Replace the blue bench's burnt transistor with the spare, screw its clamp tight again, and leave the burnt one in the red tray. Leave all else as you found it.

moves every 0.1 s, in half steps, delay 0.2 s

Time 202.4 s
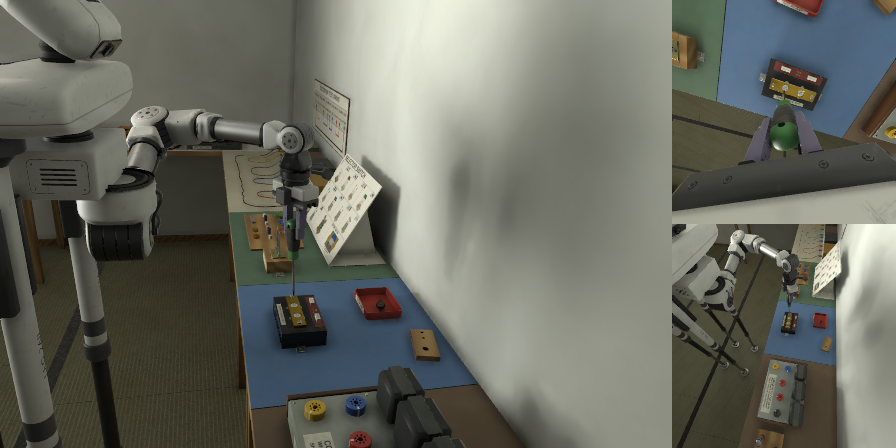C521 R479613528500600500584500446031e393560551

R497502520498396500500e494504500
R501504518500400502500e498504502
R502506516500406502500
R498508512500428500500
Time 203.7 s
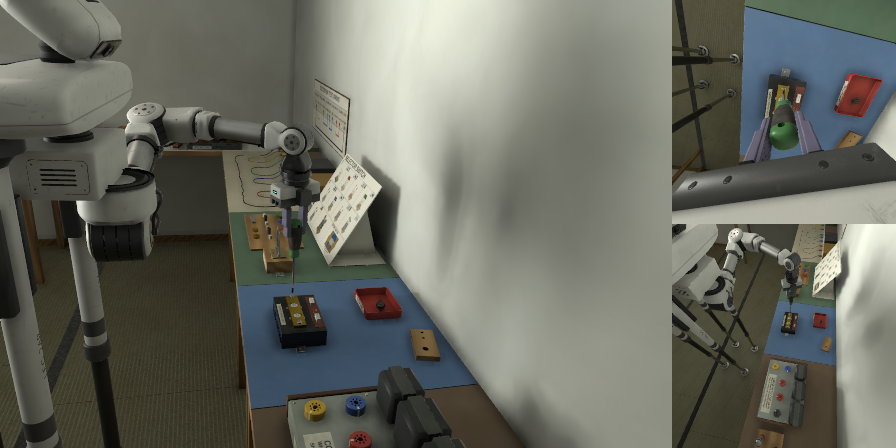C521 R478616535500600500578500562031e390559550

R500512500
R500514500500508500500
R498510500500546500500
R496506498500588500500
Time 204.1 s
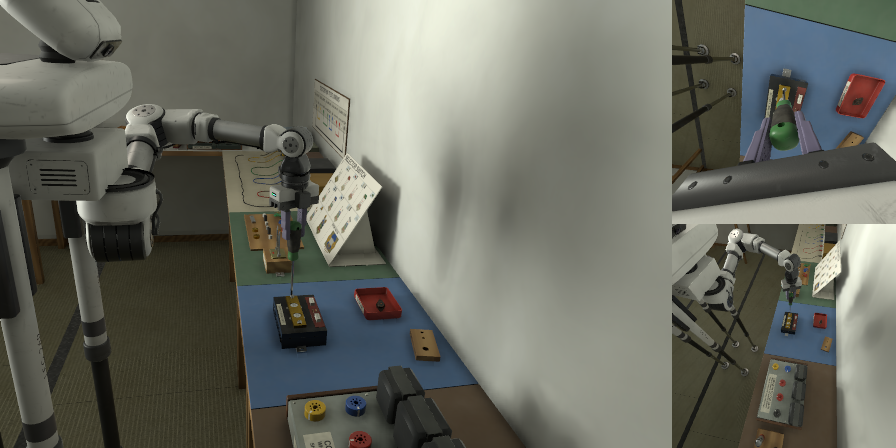C521 R478618535500600500579500562031e390560551

R498506500500610502500
R496506500500614502500e506550516
R496506500500614502500
R494506500500616500500
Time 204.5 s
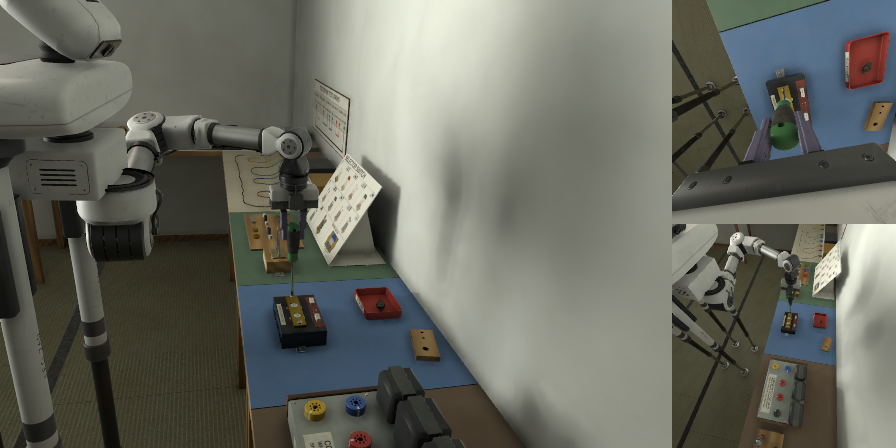C521 R478618535501600500600499504031e390567553

R496506502500616502500
R496506500502616502500
R496506500502616502500e500508502
R496506504500616502500
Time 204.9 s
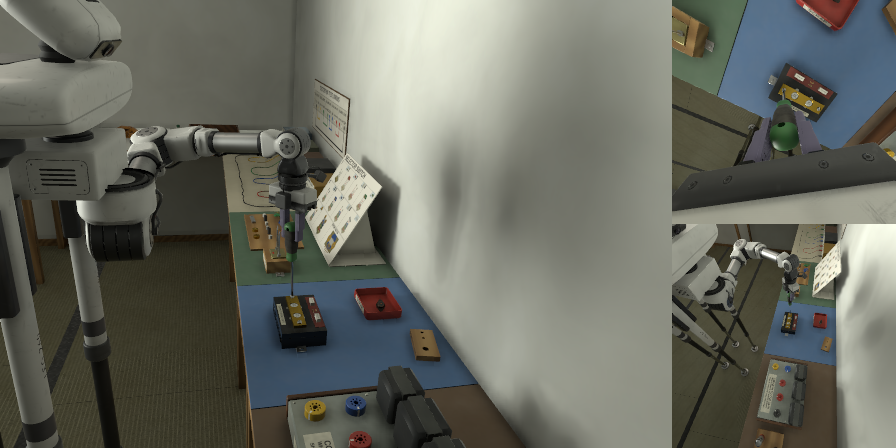C521 R477618535501600500570499428031e391575555

R496506504500616502500e500518504
R498506502502616502500e500498500
R498506502502616502500e502492498
R498506502502616502500e506502500
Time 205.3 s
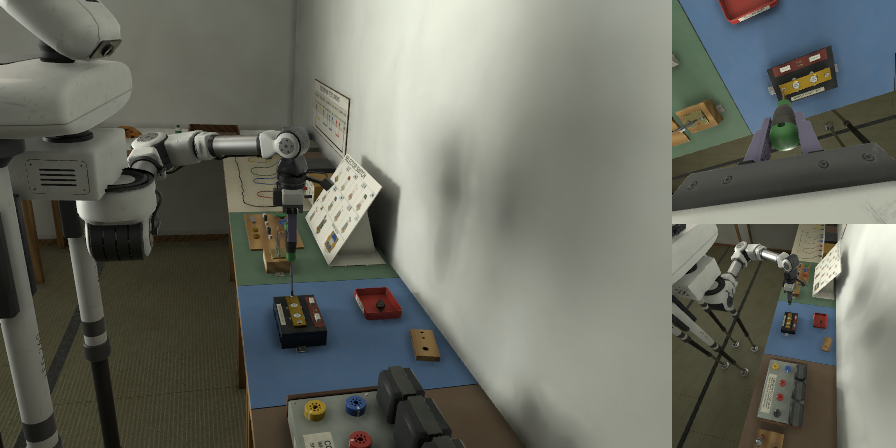C521 R477618536502600500493500400031e390576555

R502506502502616504500e504492500
R502506502502614504500
R500506502502614502500e508510502
R500506502502616502500e504498500
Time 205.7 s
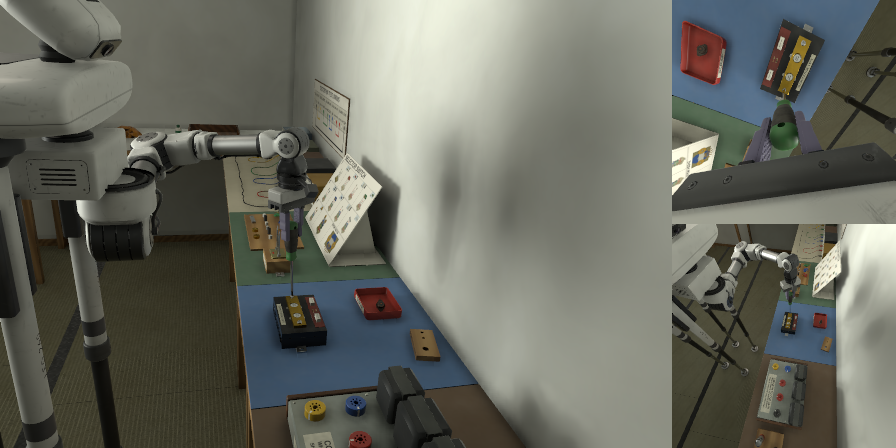C521 R477618536501600500421501438031e391576555

R500506502502616502500
R504506500502616504500e510492500
R504506496504616504500e508490500
R502506500502616502500
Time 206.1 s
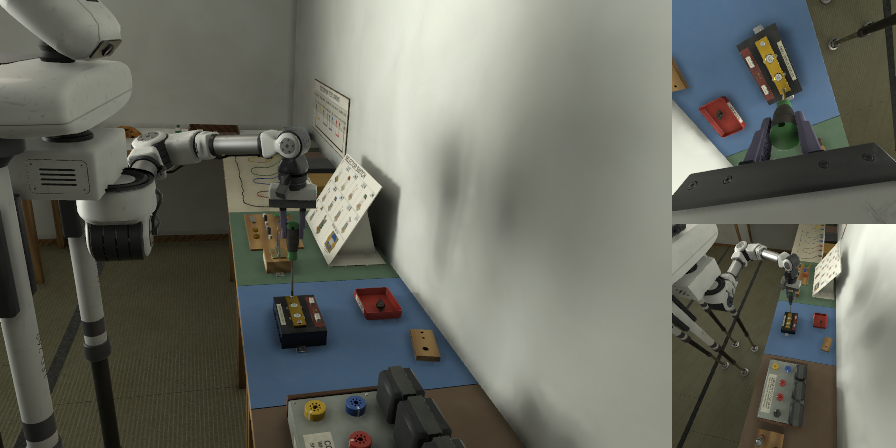C521 R478618536502600499401502517031e391576555

R500506498502616502500e504504502
R500506498502608502500e502488498
R500506498502568502500
R498506502500526502500
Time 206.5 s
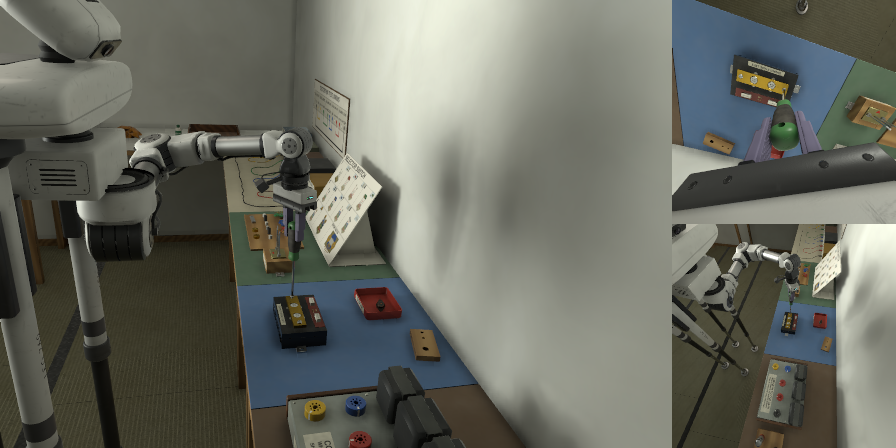C521 R478618536501600499446501584031e392575555

R498506502500506502500
hold
hold
R498500500
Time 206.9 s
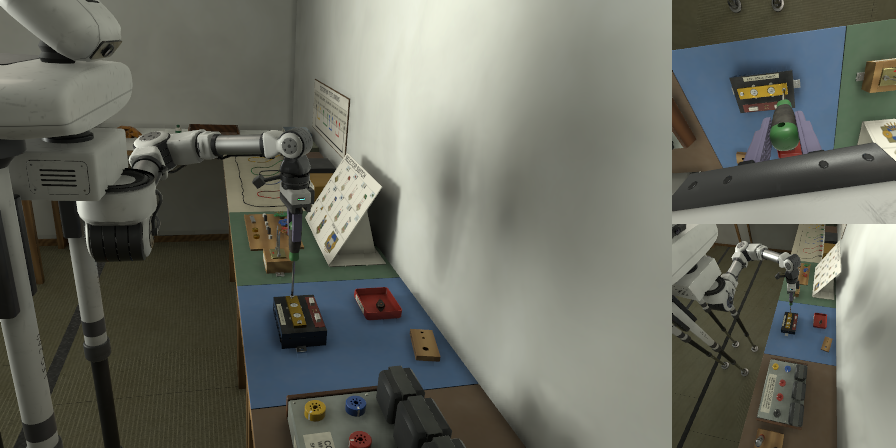C521 R478618536501600499465501594031e392576555

R502496498502492504500
R500494500500454504500
R496496500500414502500
R494498504498394500500e488458488
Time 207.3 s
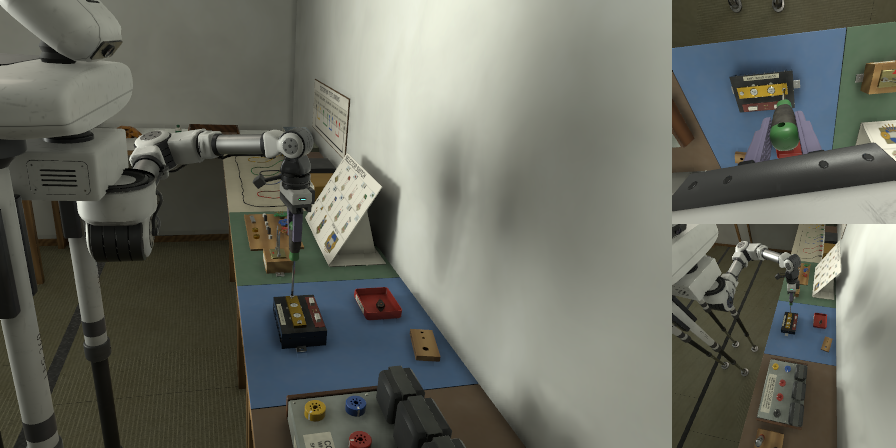C521 R479618536500600499452500588031e392574555

R498500504498388502500
R496500504498386502500
R496500500500388502500
R496500498500388502500
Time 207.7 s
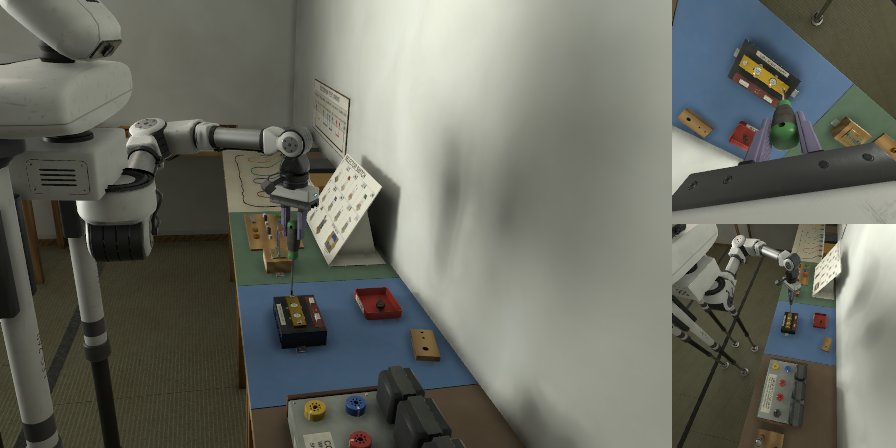C521 R478618536500600499404501526031e390566553

R494500500498388502500e498484494
R496500500498388502500e498494498
R496500500498388502500e500508502
R496500498498388502500e502498498
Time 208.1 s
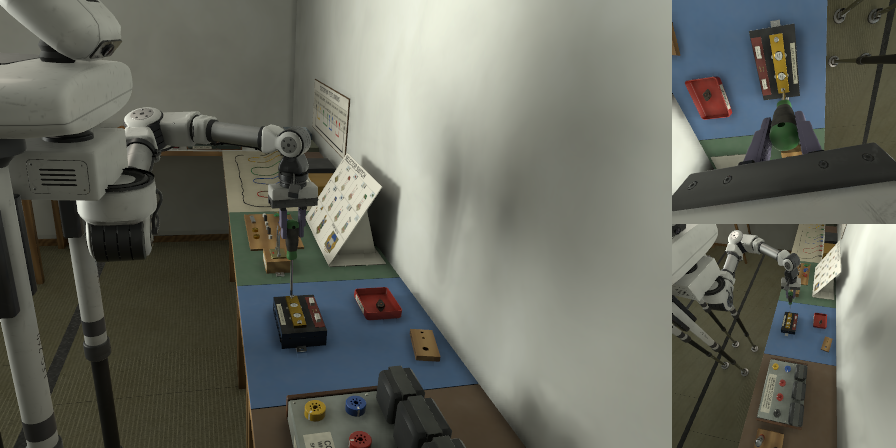C521 R477618536501600499421500439031e388561551

R496500498498388502500e504498498
R498500494500388502500e504494498
R502500496500388502500e504502502
R502500500498386502500e504498500
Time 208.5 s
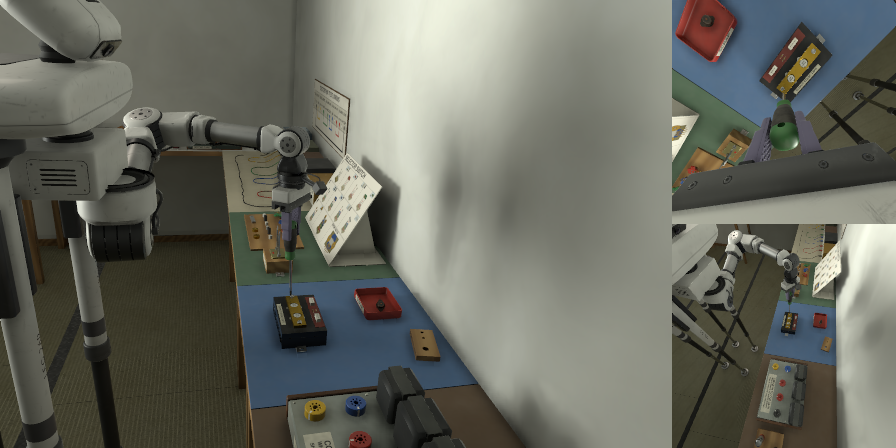C521 R476618535500600499481499402031e388561551

R500500498498386500500e502506502
R500500496500388500500e500500500
R502500494500388500500e502492498
R502500498498388500500e504496498
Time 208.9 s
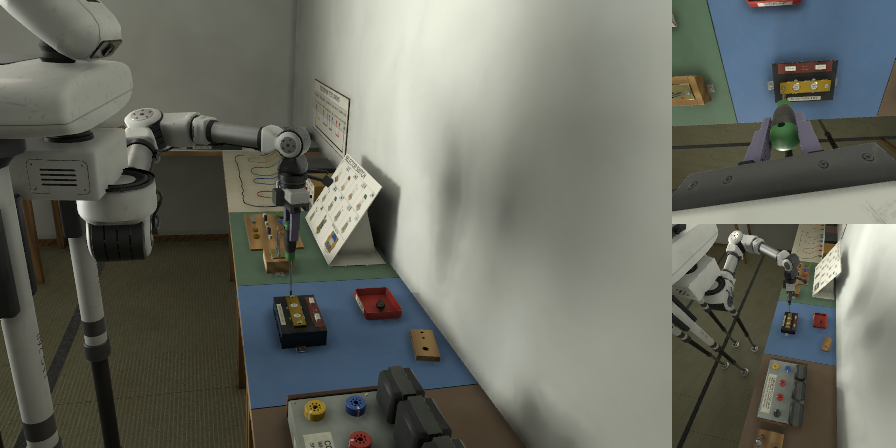C521 R477618535500600500559500419031e389561551

R504500498498388500500e504500500
R504500498498388500500e506506502
R504500498498388500500e506500500
R504500498498388500500e504508504
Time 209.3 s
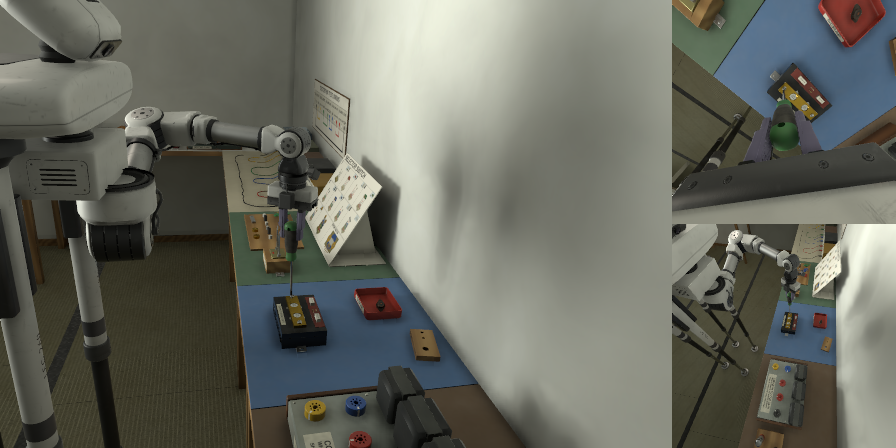C521 R477618534500600500599500489031e389561551

R502500502496394500500
R502504500498432500500
R502508502498482502500
R502508498500542502500e506526510
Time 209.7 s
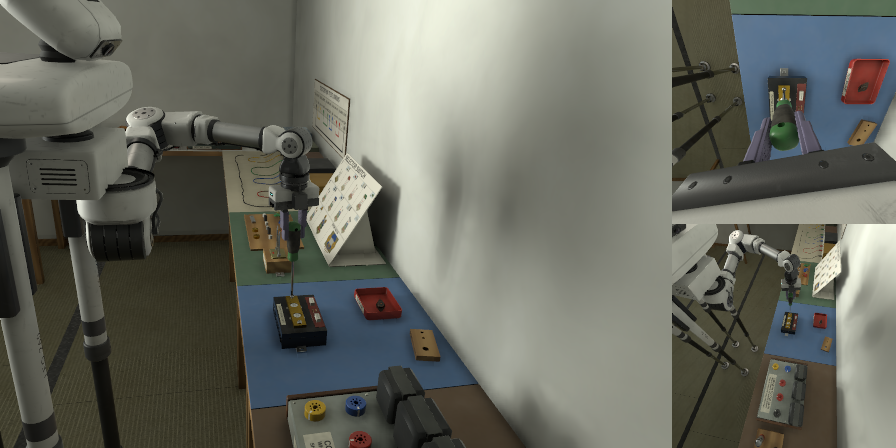C521 R478618534501600500583499555031e390560551

R496506498500588500500
R494504498500610500500
R494504498500614500500e500528508
R494504500500614500500
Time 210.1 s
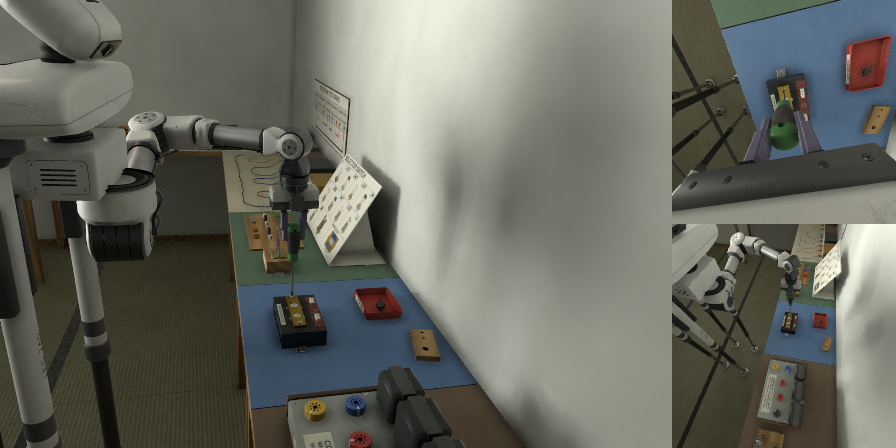C521 R478618534501600500600499508031e390566553

R496504500500614502500
R496504500500614502500
R496504502500616502500
R496504502500616502500
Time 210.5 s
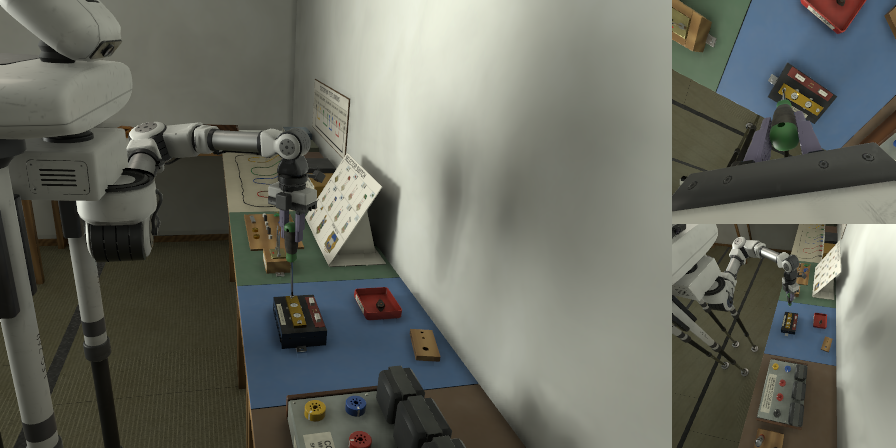C521 R477618535501600501574500433031e390572554

R498504502500614502500e502508502
R498504502500614502500
R498504502500616502500e502518504
R500504504500616502500e500498500
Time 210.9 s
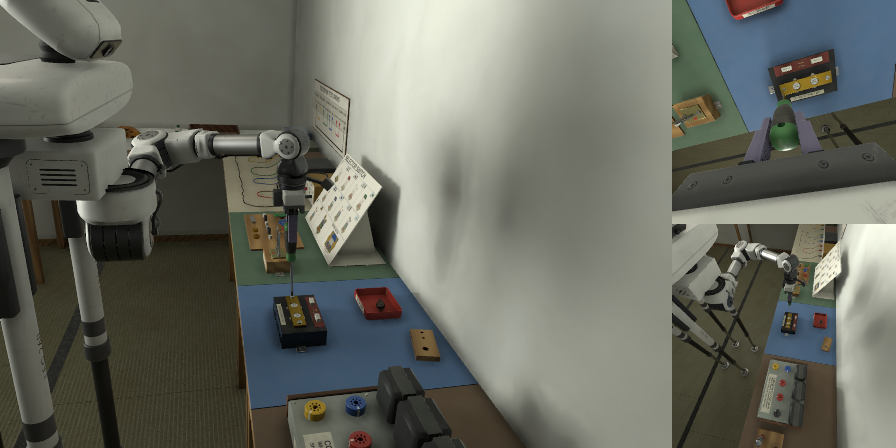C521 R477618535501600500500500400031e390575555

R500504504500614502500
R500504504500614502500e502506502
R500504500502614502500e504490498
R502504500502614502500
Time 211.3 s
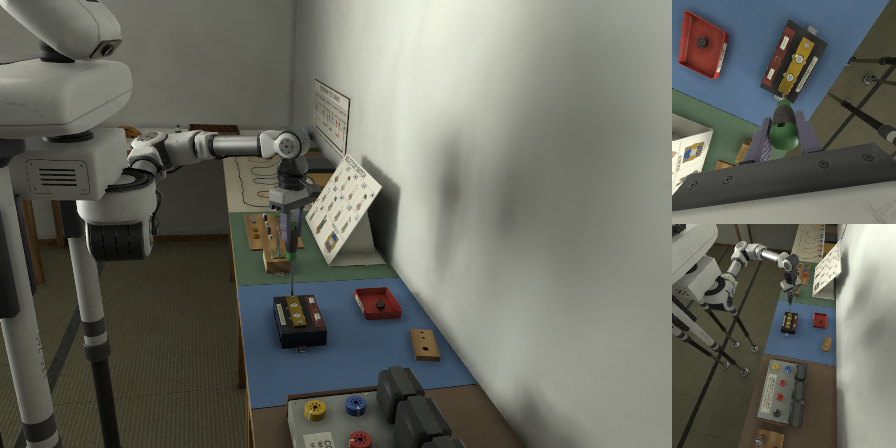C521 R477618536501600500426501432031e390577555

R502504500502614502500e508506502
R502504500502616502500e504494500
R502504502500616502500
R502504498502614502500e508506502
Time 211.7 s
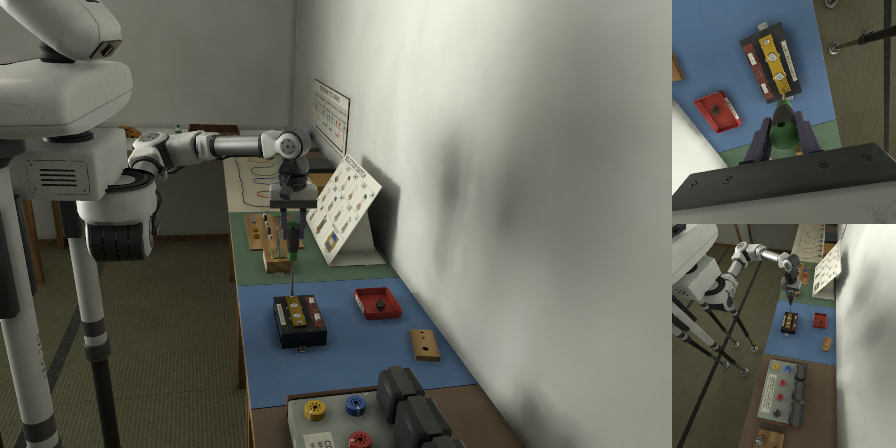C521 R478618536501600500400501508031e391576555

R502504498502614502500e506488498
R502504496502614502500
R498504496502606500500
R500504500500568502500
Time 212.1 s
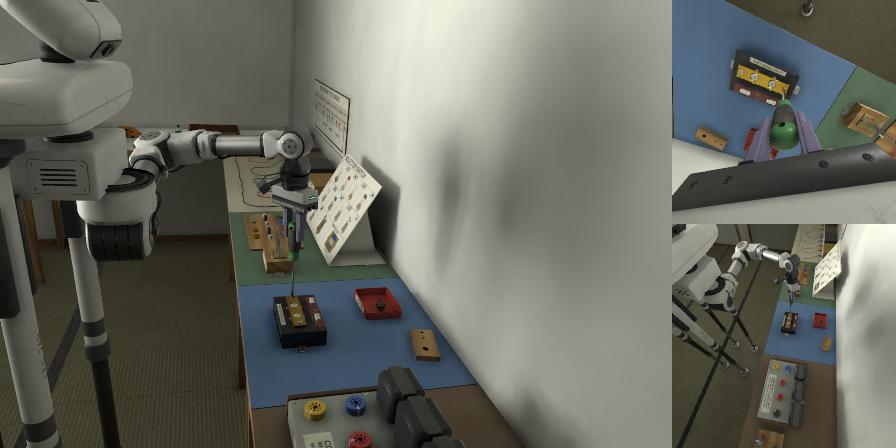C521 R479618536501600499439501579031e392576556

R500504500500528502500
R500504500500506502500
hold
R498504500
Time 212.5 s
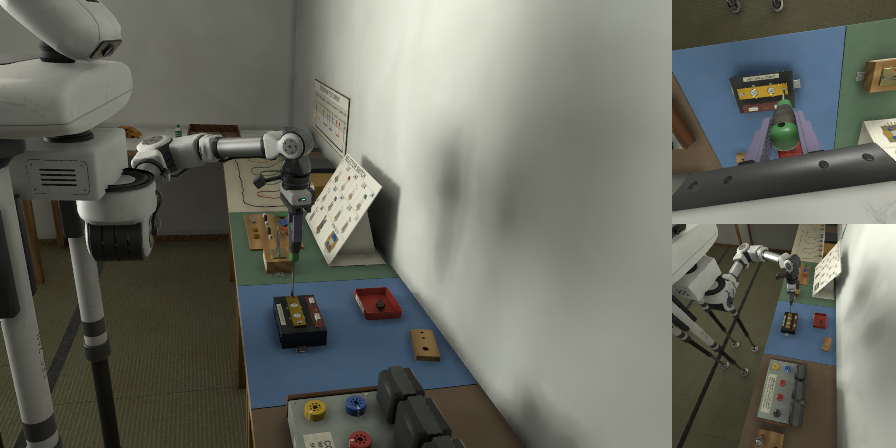C521 R479618536501600500465501594031e393578556

R498500500
R498496500500492502500
R498494500500454502500
R496496502498414502500
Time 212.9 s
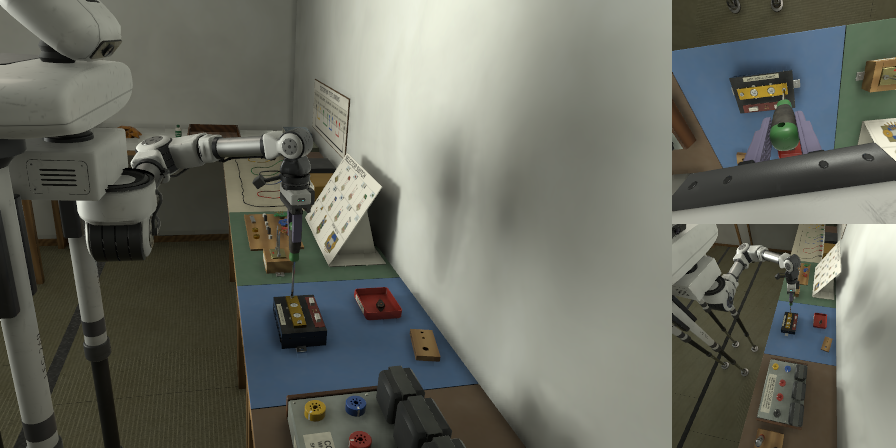C521 R479618536501600499463501593031e393578556

R498498502498394502500e492462492
R498500504498388502500
R496498504498388502500
R496500502498388502500
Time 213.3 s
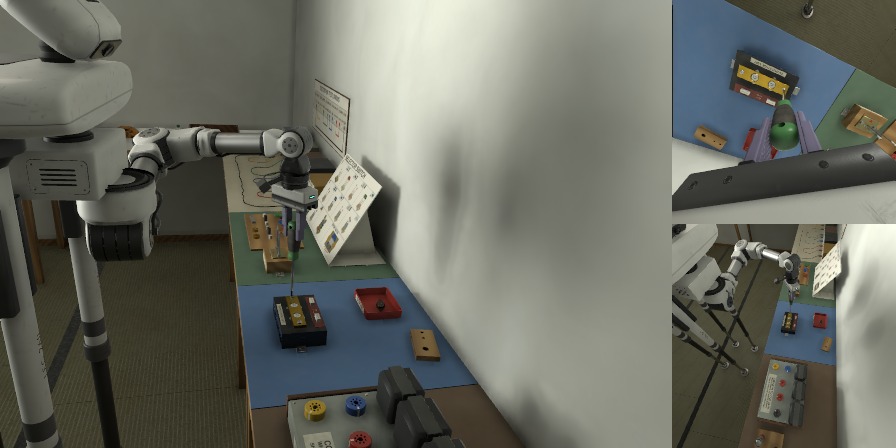C521 R478618536500600499411501546031e391571554

R496500498500388502500
R496500498500388502500
R494500500498388500500
R496500500498386500500e494486494
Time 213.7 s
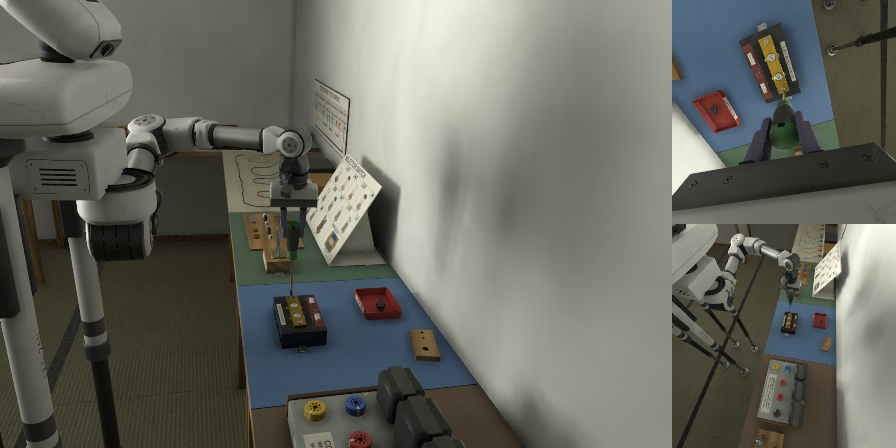C521 R477618536500600500410500457031e389563552

R500500498498386502500e502494498
R502500498498388502500e504504502
R498500496498388500500e498492496
R500500494500388500500e498504502
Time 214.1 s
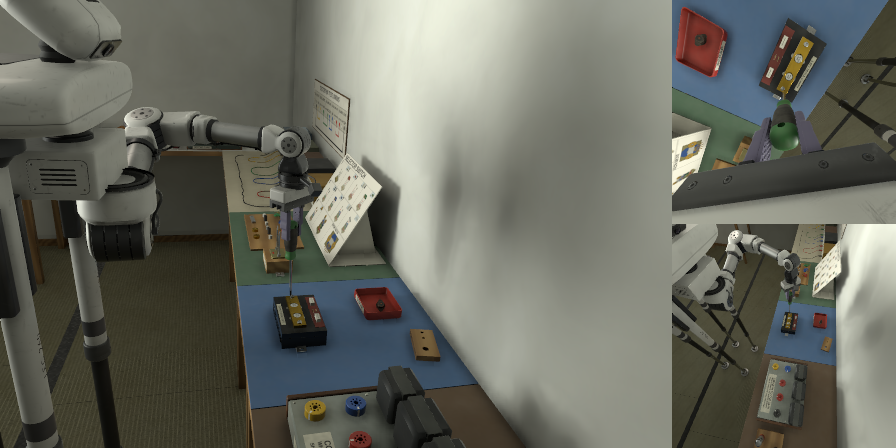C521 R477618536499600499461499408031e389561551

R500500494500388500500e500500500
R500500498498388500500e502508502
R500500498498388500500e500496498
R500500498498388500500e506508502
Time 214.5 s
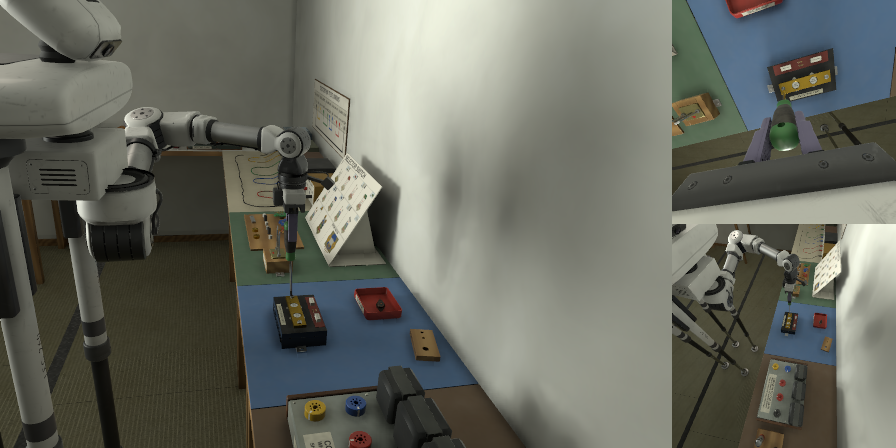C521 R477618535500600500541500409031e388561551

R504500498498386502500e506498500
R506500498498386502500e504500502
R504500496500388500500e504498500
R502500500498388500500e504502500
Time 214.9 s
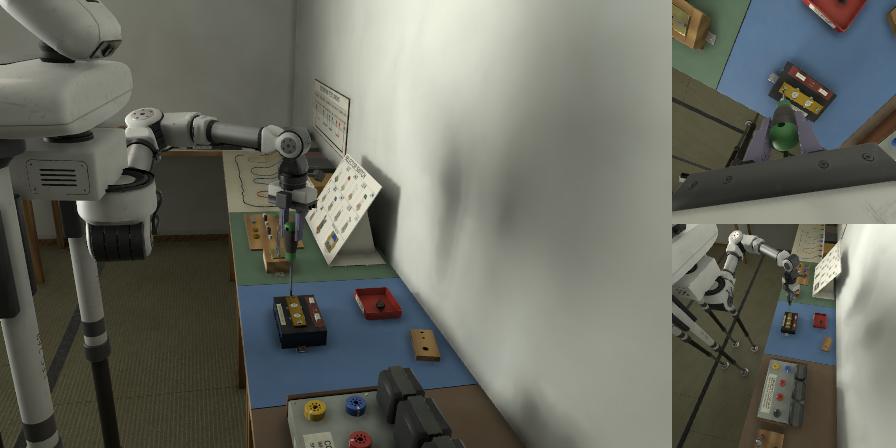C521 R477618535500600499595500469031e389561551

R502500500498388500500e504502500
R506500500498394502500
R504504502498434502500
R500508500500482500500
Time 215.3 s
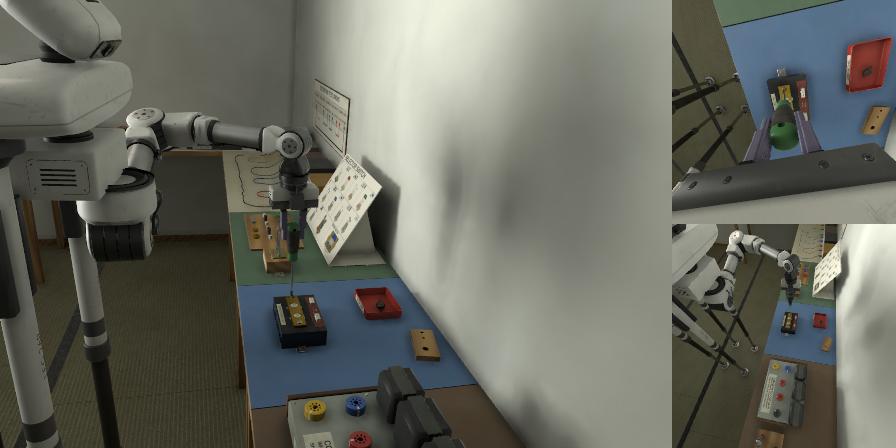C521 R478618534500600500588500547031e390560551

R494508498500542498500
R496504498500586500500
R498504500500608502500e501548518
R498504500500614502500e506534512
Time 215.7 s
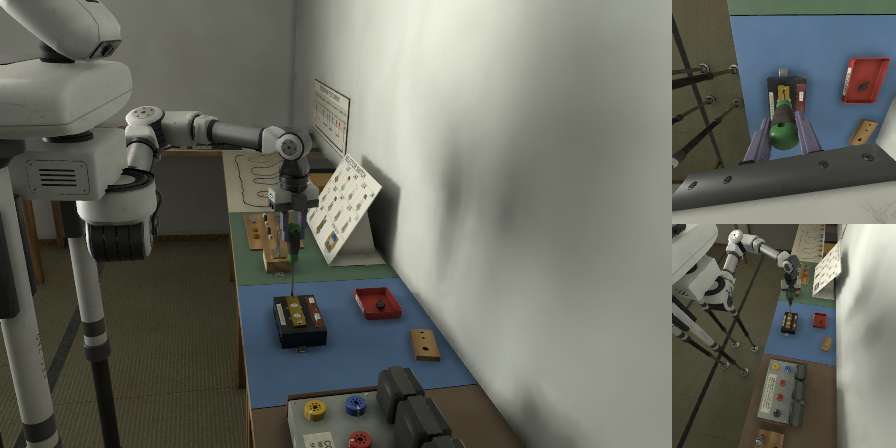C521 R478619534501600500596499528031e389562552

R494504500500616500500
R494504500500616500500
R494504502500614500500
R498504502500614502500
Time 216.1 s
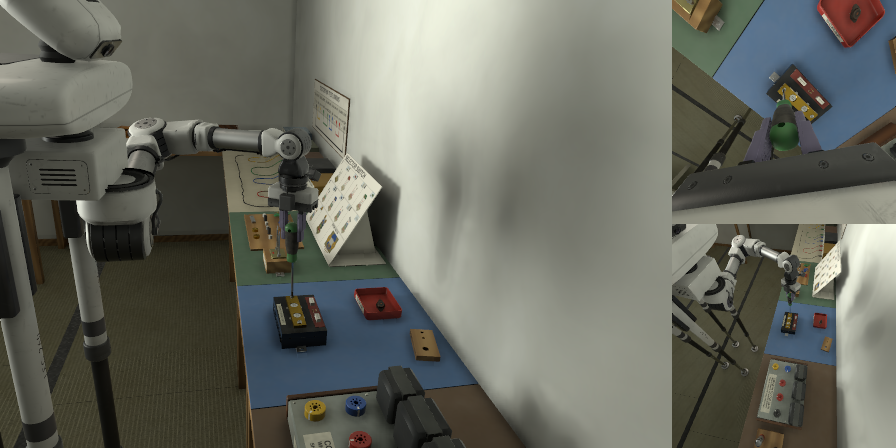C521 R477619535501600500586499449031e390569554

R498504502500616502500
R498504502500616502500
R496504504500614500500e498504500
R496504504500614500500
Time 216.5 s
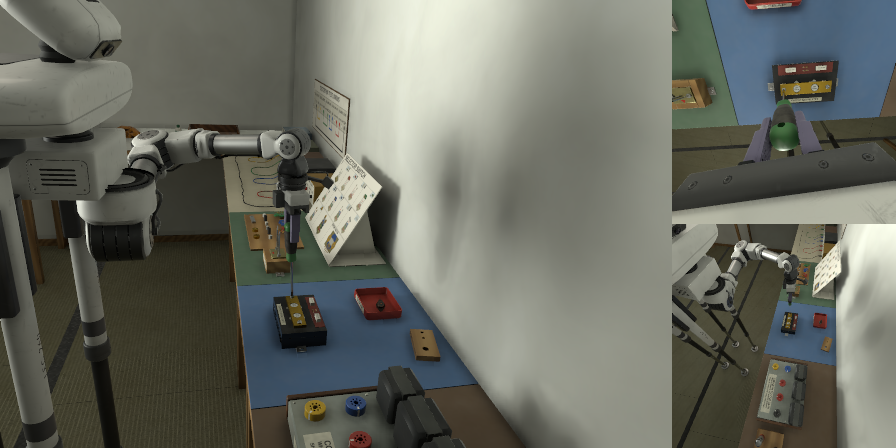C521 R477619535501600500520500402031e391576556

R500504500502614502500e500494500
R500504502502616502500e506490498
R500504502502616502500
R500504500502614502500e504506502
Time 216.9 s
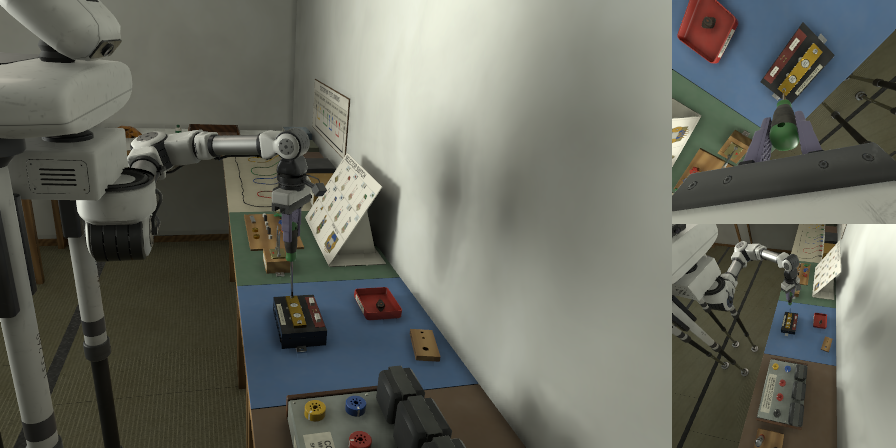C521 R477619536501600500442501419031e390575555

R502504500502614502500e508496500
R502504500502614502500
R502504500502614502500e508498500
R502504500502614502500e506488498
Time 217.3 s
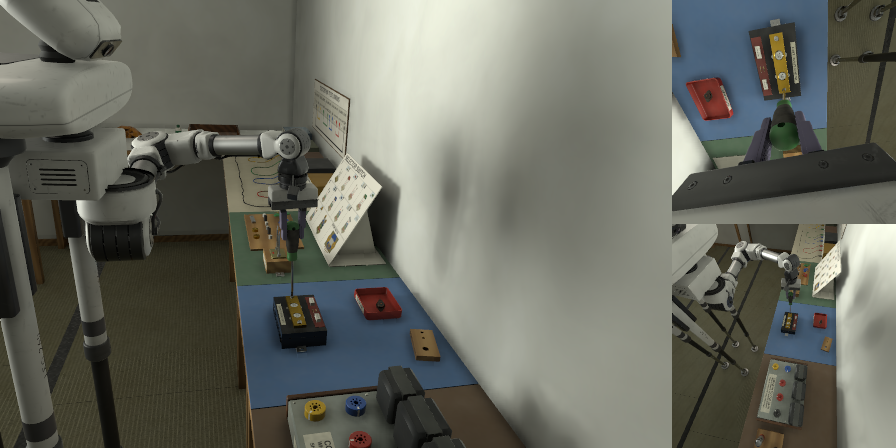C521 R478619536502600500401502488031e391577556

R502504498502614502500
R502504498502614502500e506504502
R502504498502614502500e506496500
R500504496502608502500
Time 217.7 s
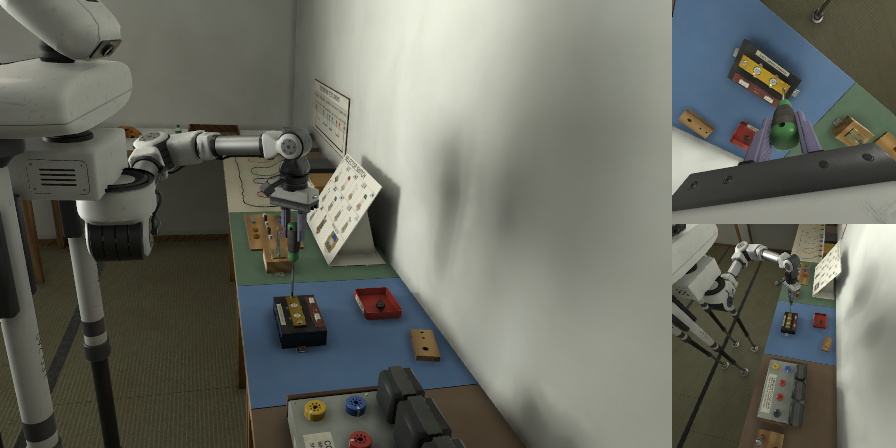C521 R478619536501600500424501565031e392576556

R500504496502570502500
hold
hold
hold
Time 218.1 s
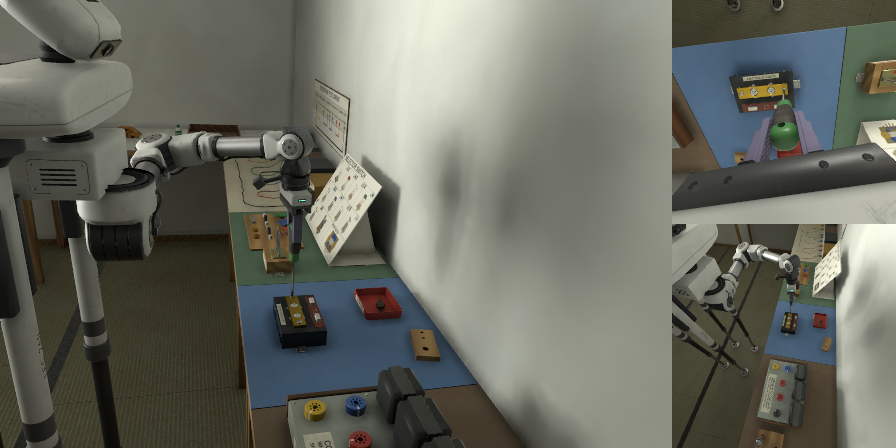C521 R479619535501600500465500594031e393577556

R500500500
R498496504498494502500
R498494504498456502500
R496496504498414502500
R496498500500392502500e490458490
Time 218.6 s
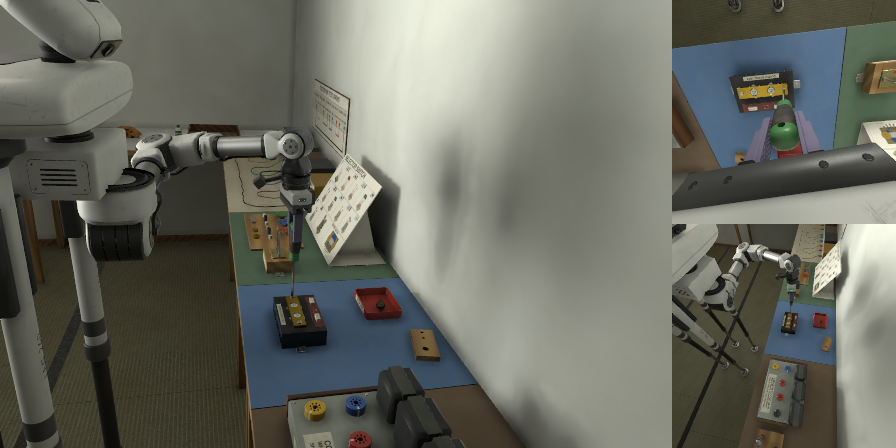C521 R479618536500600499453501588031e392576556

R498500500500388502500
R498500500500388502500
R496500502498388502500
R496500502498388502500
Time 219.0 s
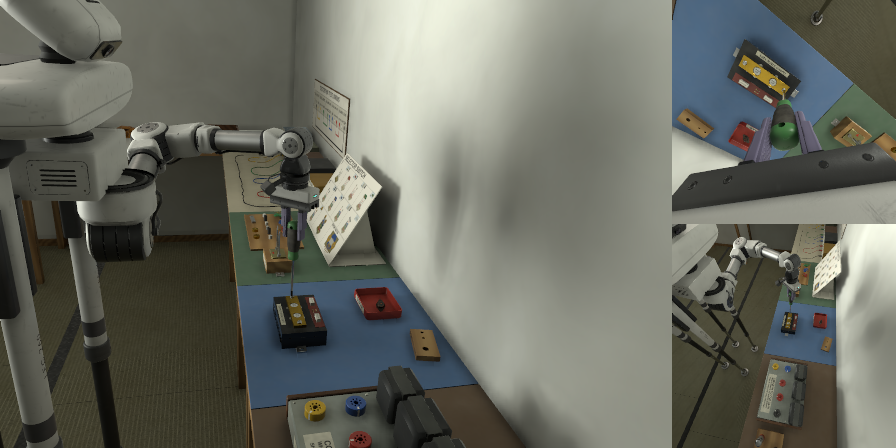C521 R478618536500600500404500527031e390568554

R496500502498388502500
R496500498500388502500e494480494
R494500498500386502500e494488496
R496500498498386502500e498496498
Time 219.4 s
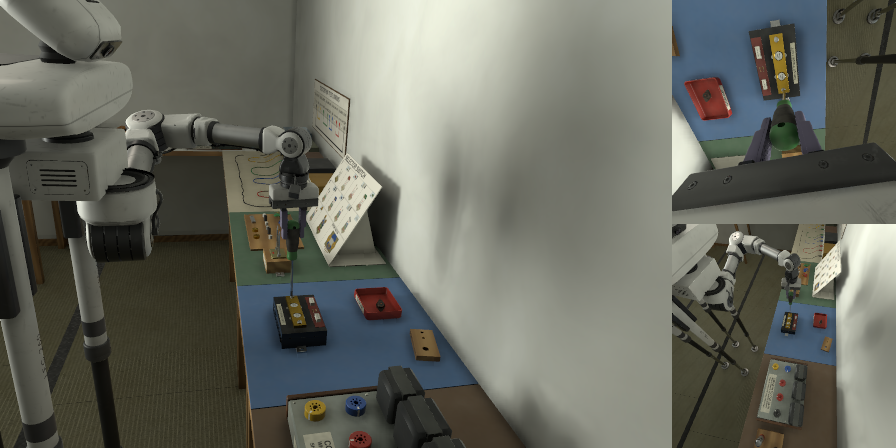C521 R477618536500600499415500448031e389562551

R496500498498388502500e500496498
R498500494500388502500e502502502
R498500498498388502500e502500500
R502500498498388502500e504504502
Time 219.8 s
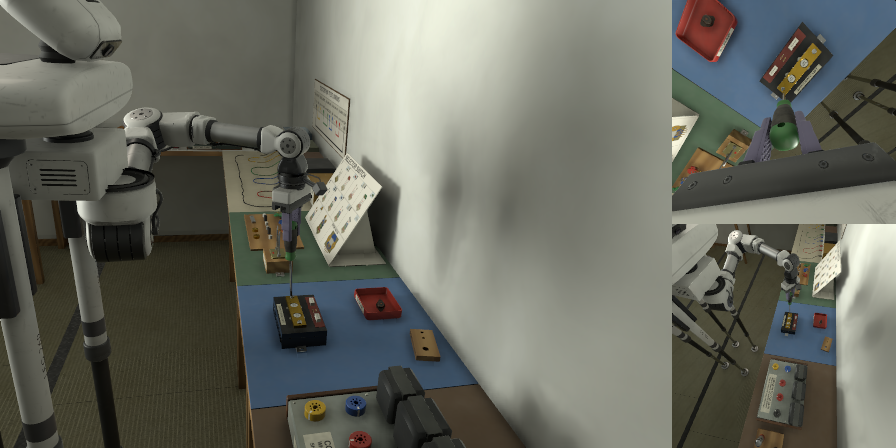C521 R477618535500600500481500402031e388561551

R502500498498388502500e502502502
R504500496500388502500e502496500
R502500496500386500500e500500500
R502500496500386500500e500498500
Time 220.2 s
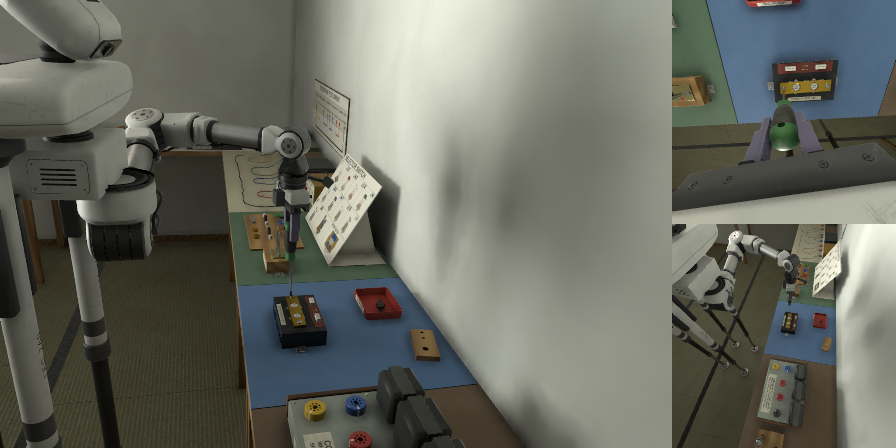C521 R477618535500600499559500419031e389561551

R502500498498388500500e502506502
R502500498498388500500
R504500498498388500500e504500500
R504500500498388500500e504498500
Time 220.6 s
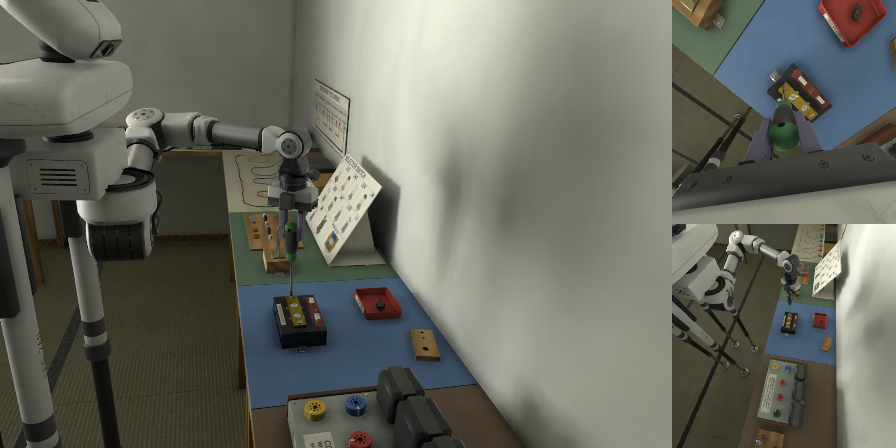C521 R477618534500600500599500489031e389560551

R504500500498394500500e504500500
R502504502498432500500e502512504
R500508502498482500500e504528510
R498508498500542500500e504536512
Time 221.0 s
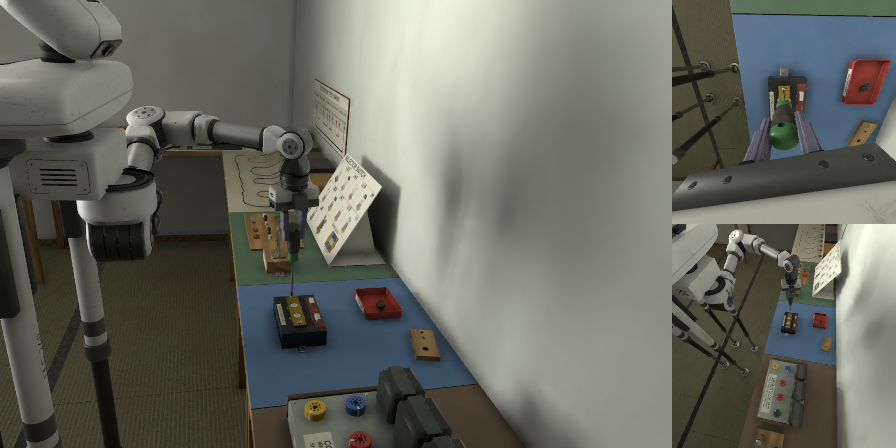C521 R478618534500600500583500555031e390561551

R496506498500588500500e502532510
R494504500500610500500
R498504500500614502500
R498504500500614502500
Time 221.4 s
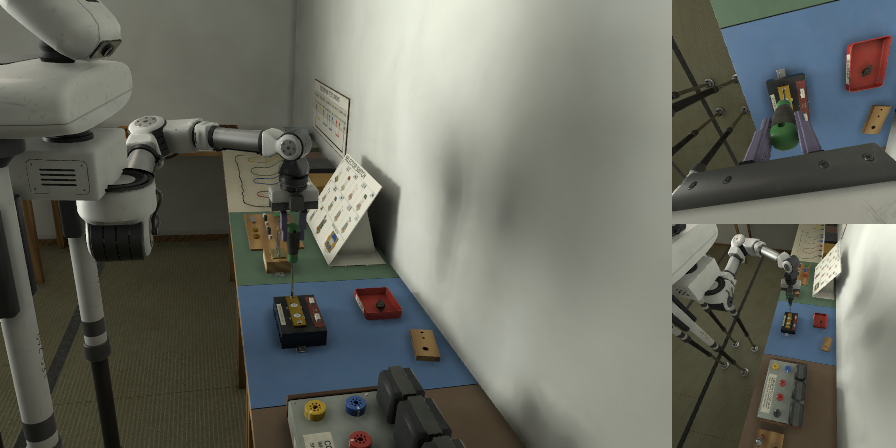C521 R478619535501600500600499508031e390568553

R494504502500614500500
R494504502500614500500
R494504502500616500500
R498504500502616502500e502498500
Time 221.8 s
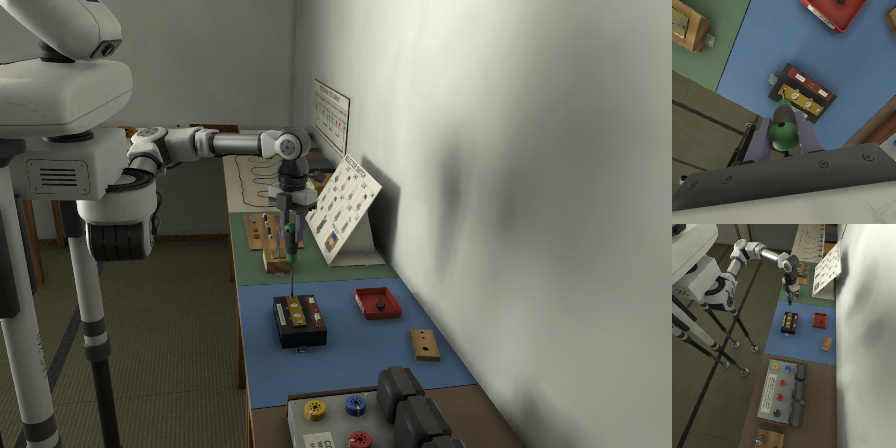C521 R477619535501600500574499433031e390575555

R498504500502614502500
R498504500502614502500
R500504504500616502500e500498500
R500504504500616502500
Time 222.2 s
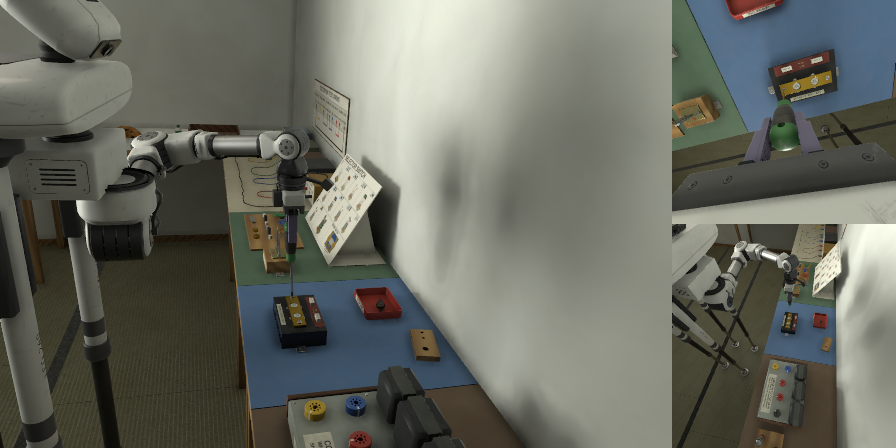C521 R477619535501600500500500400031e391577556

R500504504500614502500e502498500
R502504500502614502500e504486498
R502504500502614502500
R502504500502614502500e506512504
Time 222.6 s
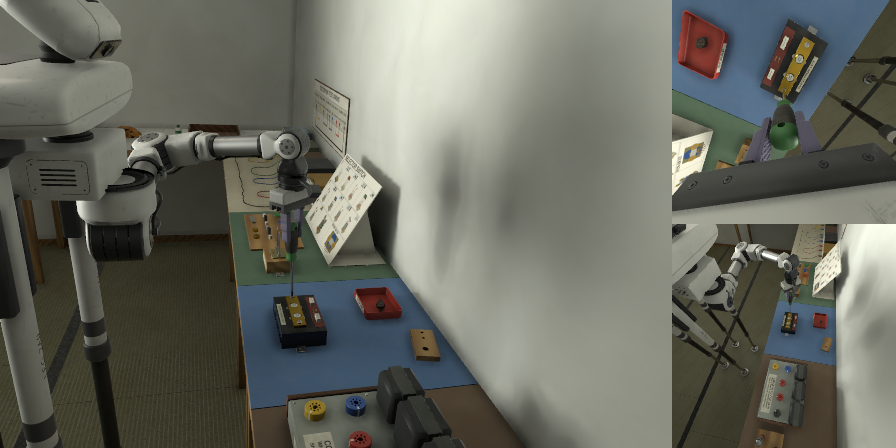C521 R477619536501600500427500432031e391575555

R502504502500616502500e502496500
R502504502500616502500
R500504498502614500500e504508502
R500504498502614500500e504490498
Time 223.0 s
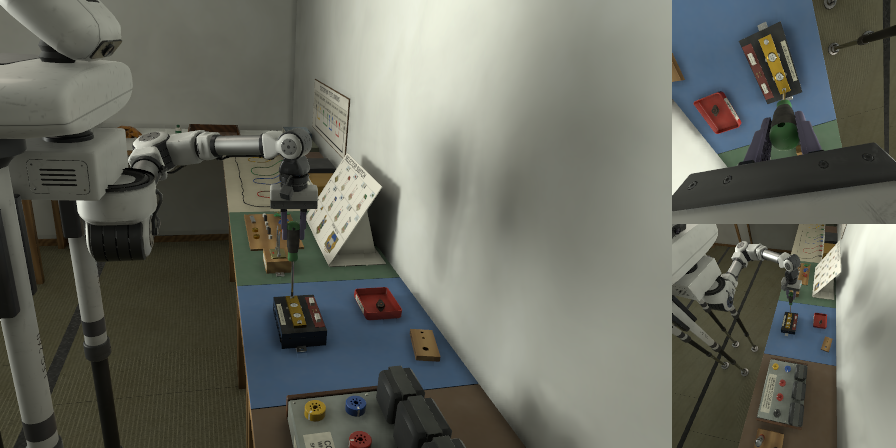C521 R478619536501600499400501509031e391576556

R502504498502614502500
R502504498502614502500
R502504496502608502500e504494500
R500504496502570502500e498474496
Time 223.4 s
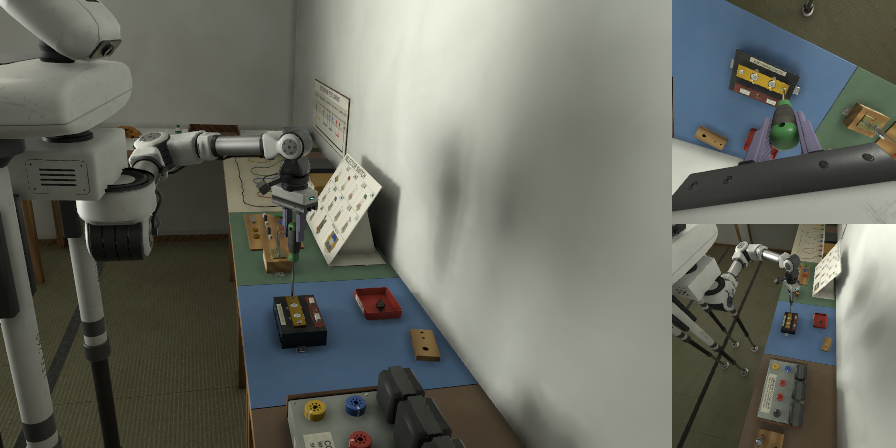C521 R479619536501600499438501579031e392578556

hold
hold
hold
R500500500
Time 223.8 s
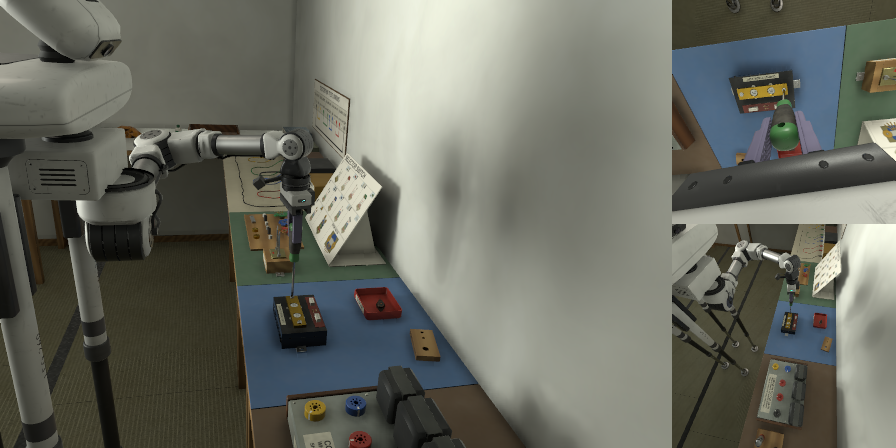C521 R479619535501600500465501594031e392575555

R500496500500494502500
R498494504498456502500
R496496504498414502500
R498498502500392502500
